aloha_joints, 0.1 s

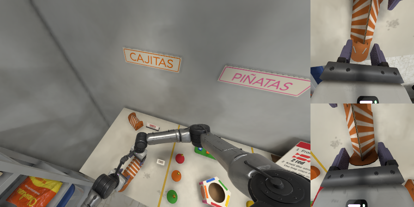R joints 37 30 -69 87 67 -65 -58, 445 -84 73, -10 41 -91, 97 24 0, 75. L joints 40 29 -80 98 48 -56 -8, 418 26 84, 10 -41 -91, -97 -24 0, 50. Torso joints 496. Base. Camera 219 -50 861, 49 -42 -76, -65 -76 0
[0.701, 0.498, -1.403, 1.705, 0.842, -0.977, -0.144, 0.53, 0.649, 0.517, -1.198, 1.522, 1.175, -1.134, -1.007, 0.80, 0.496, 0.000, 0.000, 0.000]

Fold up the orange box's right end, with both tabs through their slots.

[0.672, 0.530, -1.410, 1.683, 0.842, -0.925, -0.182, 0.91, 0.649, 0.517, -1.198, 1.522, 1.175, -1.133, -1.008, 0.77, 0.496, 0.000, 0.000, 0.000]
